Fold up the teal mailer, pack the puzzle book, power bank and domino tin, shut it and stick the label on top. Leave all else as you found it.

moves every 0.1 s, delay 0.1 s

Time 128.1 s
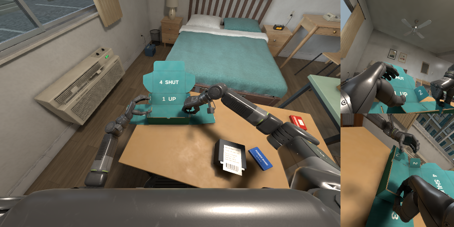C555 R528639349500600500403500526000t517538606i519552608m507545563r490542556l478542551e602592287 L469625354592520533513562423057t513490624i521418626m504417625r487417622l473416609e424629244 E500554

Lt492507498
Lt492507498
L500505500
R499499499 L500498500t492508499e497499499
R500498498501501499500 L499492499
R499497496506501499500 L498490499501501500500
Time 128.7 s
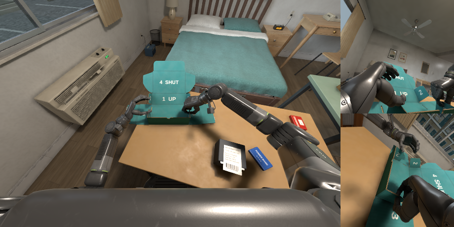C555 R528640348500600500403500526000t517538606i519552608m507545563r490542556l478542551e602592287 L469625354592521533513562423057t513490624i521418626m504417625r487417622l473416609e423628244 E500554

R498496493510500500500 L497492500501502499500t499502500
R497497494508500500500 Lt506495501
R496500498502500499500 Lt507493501
R496505504493500499500 Lt506494501
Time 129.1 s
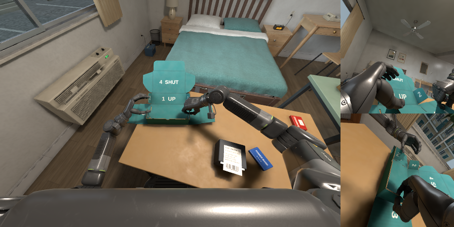C555 R528638347500599510404497526000t517538606i519552608m507545563r490542556l478542551e606592283 L468622353593520531512563423062t509495624i521418626m504417625r487417622l473416609e421628245 E500554

R498509507487500500500
R499508505490500500500
Lt501499500
hold
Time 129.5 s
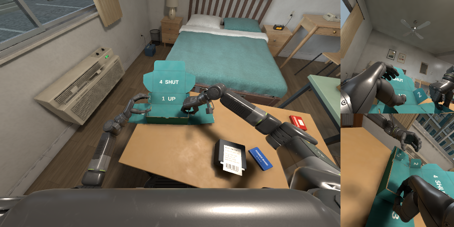C555 R527640348499600499404500526000t517538606i519552608m507545563r490542556l478542551e602592287 L468622353593520531512563423057t514489625i521418626m504417625r487417622l473416609e422628244 E500554

hold
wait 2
L500499499
hold
hold
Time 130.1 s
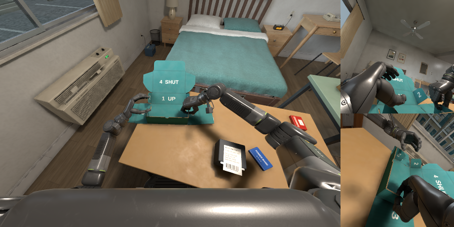C555 R527640348499600499404500526000t517538606i519552608m507545563r490542556l478542551e602592288 L468622353593520531512563423056t515489625i521418626m504417625r487417622l473416609e422628245 E500554

L499500500
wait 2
R501500497503500499500
R503496494507500499500
R506493491512500499500
R509494490514501499500
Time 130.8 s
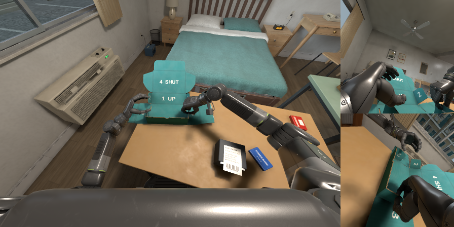C555 R527639347500600503403499526000t517538606i519552608m507545563r490542556l478542551e604592286 L468622353593520531512563423056t515489625i521418626m504417625r487417622l473416609e422628244 E500554

R507499492510500499500
R503505495
R497506497
R493507498498500500500
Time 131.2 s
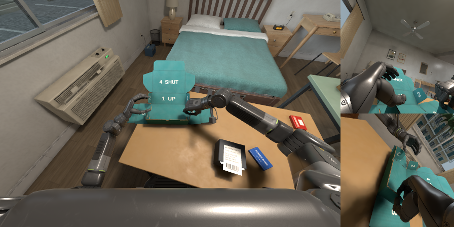C555 R529637346501598518404496526000t517538606i519552608m507545563r490542556l478542551e609592280 L468622353593520531512563423056t515489625i521418626m504417625r487417622l473416609e421628245 E500554

R493507502494500500500
R496508505488500500500
R499508508485500500500
R500507508485500500500 L500499500
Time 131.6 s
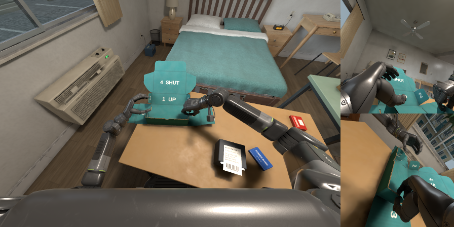C555 R527639346500600510404497527000t517538606i519552608m507545563r490542556l478542551e606593283 L468622353593520531512563423056t515489625i521418626m504417625r487417622l473416609e421628244 E500554

R501506505490500499500
hold
hold
R506503499 L500496501
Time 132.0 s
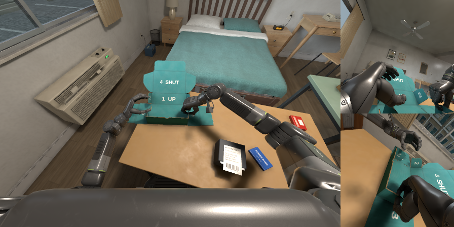C555 R527640348500600496404501527000t517538605i519552608m507545563r490542556l478542551e602592288 L468621353593520531513563423056t515489625i521418626m504417625r487417622l473416609e422628245 E500554

R509500496e509495496 L500493501
R509497491 L500494500
R506493486
R502492481
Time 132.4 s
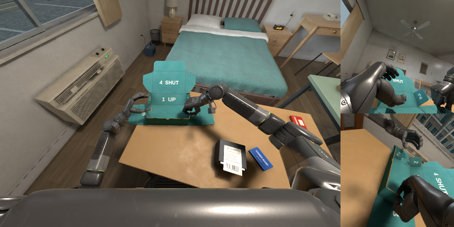C555 R529639346500600496404501527000t517538606i519552608m507545563r490542556l478542551e604591286 L468620353593520531512563423056t515489625i521418626m504417625r487417622l473416609e421628244 E500554

R500493480
R495496486
R492499494 L500499500
R492501501
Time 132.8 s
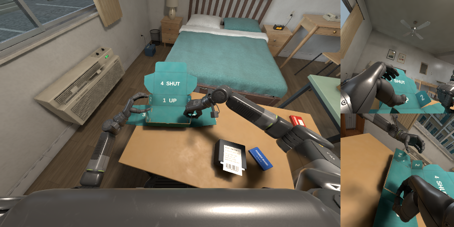C555 R529637339500600496404501527000t517538606i519552608m507545563r490542556l478542551e608590283 L468620353593520531512563423056t515489625i521418626m504417625r487417622l473416609e420628244 E500554

R496502505
R499504511
R500506514
R500509516
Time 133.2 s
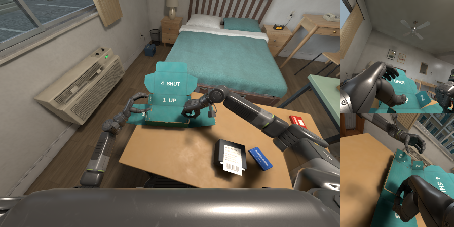C555 R527638341500600496404501527000t517538606i519552608m507545563r490542556l478542551e606591285 L468620353593520531512563423056t515489625i521418626m504417625r487417622l473416609e420628244 E500554

R501510515500500500500
R501508509
hold
hold
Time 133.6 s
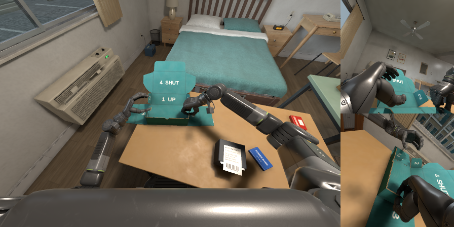C555 R527640346499600495404501527000t517538606i519552608m507545563r490542556l478542551e603592288 L468619353593520531512563423056t515489625i521418626m504417625r487417622l473416609e421628244 E500554

hold
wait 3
L501500502
hold
L500500501
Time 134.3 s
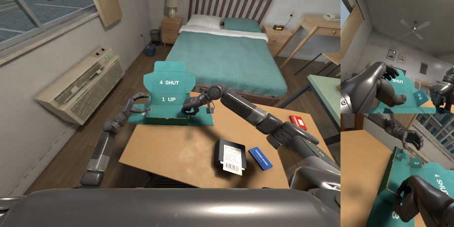C555 R527640347499600496404501527000t517538606i519552608m507545563r490542556l478542551e603592288 L468619353593520531512563423056t515489625i521418626m504417625r487417622l473416609e421628245 E500554

hold
hold
R500500491
R498495483
R495495485
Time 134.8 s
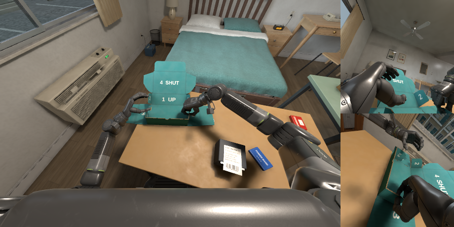C555 R527639344499600495404501527000t516538606i519552608m507545563r490542556l478542551e603592287 L468620353593520531512563423056t515489625i521418626m504417625r487417622l473416609e421628244 E500554

R493498492
R494502500
R498505506
R501508510
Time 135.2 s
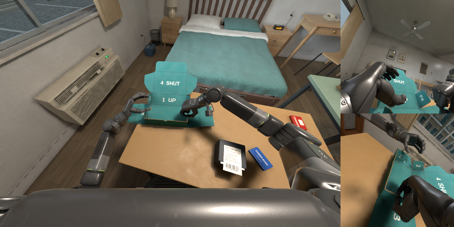C555 R525639342500600495404501527000t516538606i519552608m507545563r490542556l478542551e604592286 L468620353593520531512563423056t515489625i521418626m504417625r487417622l473416609e421628245 E500554

R502508510
R501506506
hold
R501506501
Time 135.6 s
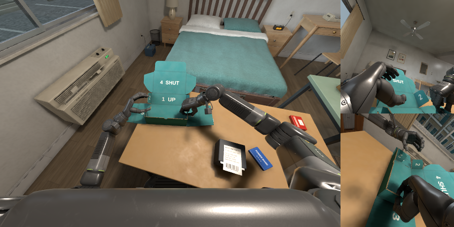C555 R525640346499600495404500527000t516538605i519552608m507545563r490542556l478542551e602592288 L468619353593520531512563423056t515489625i521418626m504417625r487417622l473416609e421628245 E500554

hold
R501505500500499499500
R500500493500492499500
R498496487500485499500
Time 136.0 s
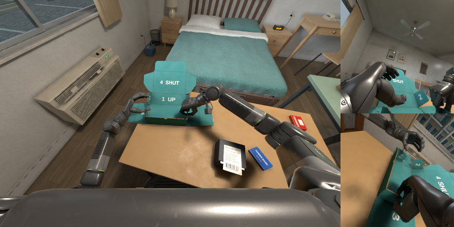C555 R525640345499600496403501525000t516538605i519552608m507545563r490542556l478542551e602592288 L468620353593520531512563423056t515489625i521418626m504417625r487417622l473416609e421628245 E500554

R497495488500481500500
R497499495500482500500
R498505504500486499500
R500510509499491499500
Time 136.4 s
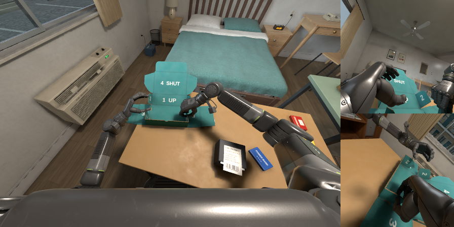C555 R524639342501600496400501501000t516538606i519552608m507545563r490542556l478542551e600592290 L468620353593520531512563423056t515489625i521418626m504417625r487417622l473416609e421628244 E500554

R501508508
hold
hold
Rt506524483r500501500
L500501501
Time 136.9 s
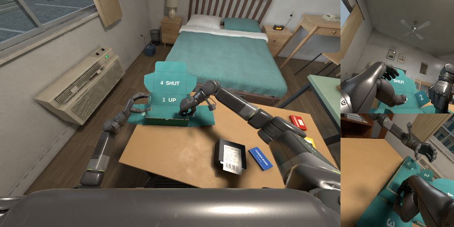C555 R523640345501600495400501495000t516538606i519552608m507545563r490542556l478542551e596592293 L468620353593520531512563423056t515489625i521418626m504417625r487417622l473416609e421628245 E500554

L496510501500503500500
L492518501500506500500
L493517501500505500500
L497512501
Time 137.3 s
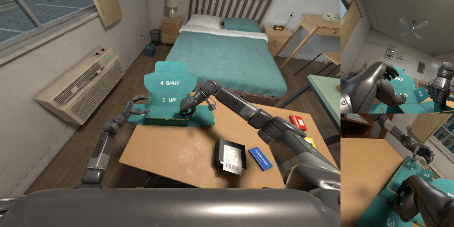C555 R523640345501600495400501495000t516538606i519552608m507545563r490543556l478542551e596592293 L466624353594520527509563423056t515489625i521418626m504417625r487417622l473416609e421628247 E500554

L500506500
hold
L501502500t497503500
L501502501
Lt496505500
Rt505519488i504483487 Lt495505499
R502502501t501507497i501494497
